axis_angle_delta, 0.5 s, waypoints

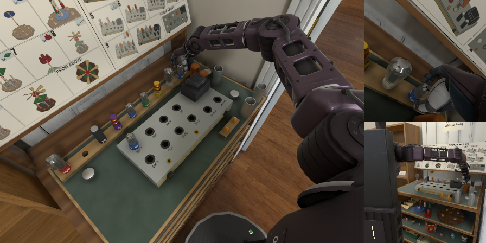R 459 -633 72, 0 1 -100, 84 -54 -1, 45, tips 13 10 104, 20 68 106, 5 68 105, -8 33 55, -18 33 50. Base. Camera 255 -15 614, 17 -54 -83, -96 -29 -1

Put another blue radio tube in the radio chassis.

position: 0.0 -0.1 0.0; rotation: -0.50 -0.20 -0.84 0.2; gripper: 3.0; thumb: 0.0 0.7 0.0; index: 0.0 -1.0 0.0; middle: 0.0 -0.9 0.0; ring: 0.0 0.0 -0.1; little: 0.0 0.0 0.0
base: 0.0 0.0 0.0
